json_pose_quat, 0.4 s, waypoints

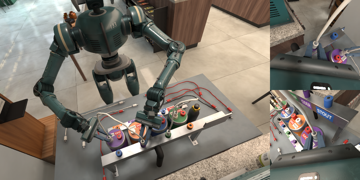R 565 -140 202, 45 67 -59, 83 -56 -1, 16. L 661 20 266, 60 -52 -61, -65 -76 1, 16. Base. Camera 868 -19 868, -63 12 -76, 30 95 -10
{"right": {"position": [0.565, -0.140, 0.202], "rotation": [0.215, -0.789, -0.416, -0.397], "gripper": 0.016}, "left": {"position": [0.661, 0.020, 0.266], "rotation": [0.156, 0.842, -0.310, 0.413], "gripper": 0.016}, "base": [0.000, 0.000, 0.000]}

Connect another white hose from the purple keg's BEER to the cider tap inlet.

{"right": {"position": [0.565, -0.140, 0.182], "rotation": [0.213, -0.798, -0.418, -0.377], "gripper": 0.000}, "left": {"position": [0.661, 0.022, 0.243], "rotation": [0.147, 0.854, -0.310, 0.391], "gripper": 0.000}}
